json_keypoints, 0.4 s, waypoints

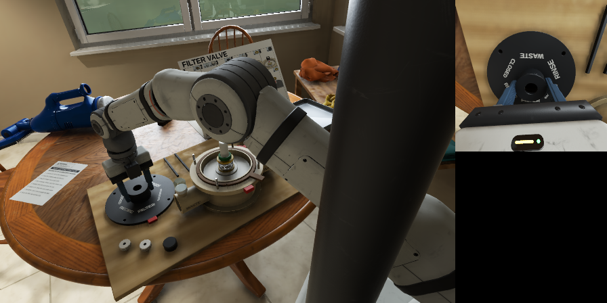R 64 696 41, -1 0 -100, 96 -30 -1, 58. Base. Camera -214 145 529, 64 51 -57, 56 -82 -10
{"arm": {"points": [64.6, 695.6, 161.1, 26.4, 707.5, 41.4, 101.4, 684.3, 40.9]}, "base": [0.0, 0.0, 0.000]}

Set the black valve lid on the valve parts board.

{"arm": {"points": [64.5, 695.1, 159.9, 19.7, 709.0, 40.1, 108.0, 681.7, 39.6]}}
